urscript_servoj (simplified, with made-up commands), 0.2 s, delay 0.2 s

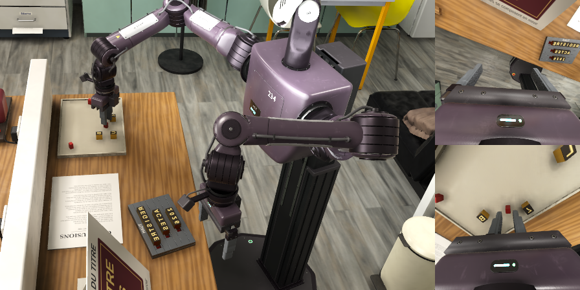R joints 112 70 -131 86 -69 9 -26, 458 -479 869, 0 1 -100, -76 -65 0, 23. L joints 157 45 -147 101 -82 40 127, 456 331 1127, 0 0 -100, 0 -100 0, 110. Torso joints 716. Base. Camera 881 973 2029, -41 -65 -64, -89 45 10
right: servoj([1.9527, 1.2199, -2.2949, 1.4945, -1.2124, 0.1595, -0.4480])
right: rq_move(201)
left: servoj([2.7317, 0.7868, -2.5602, 1.7706, -1.4326, 0.6920, 2.2101])
left: rq_move(0)
set_torso([0.716])
set_base([0.000, 0.000, 0.0000])

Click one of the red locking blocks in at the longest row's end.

right: servoj([1.8333, 1.2321, -2.1899, 1.4783, -1.2032, 0.1204, -0.4552])
left: servoj([2.7302, 0.7887, -2.5605, 1.7728, -1.4302, 0.6892, 2.2123])
set_torso([0.718])
set_base([0.000, 0.000, 0.0003])
